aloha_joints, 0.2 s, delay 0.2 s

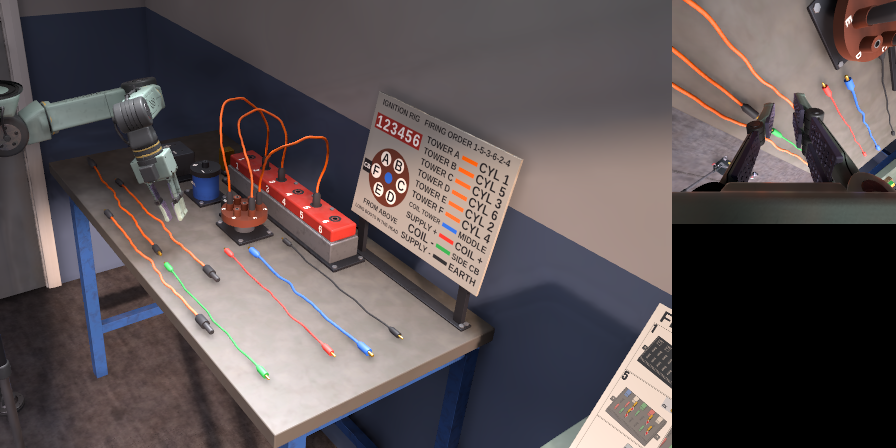R joints -5 95 73 118 -84 -95 14, 528 -391 97, 25 -23 -94, 76 -55 34, 24. Torso joints 602. Base. Camera 76 -1790 909, 47 73 -50, 86 -51 7
[-0.090, 1.665, 1.277, 2.062, -1.464, -1.665, 0.245, 0.20, 0.602, 0.000, 0.000, 0.000]

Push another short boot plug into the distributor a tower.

[0.066, 1.724, 1.347, 1.858, -1.701, -1.717, -0.194, 0.20, 0.601, 0.000, 0.000, 0.000]
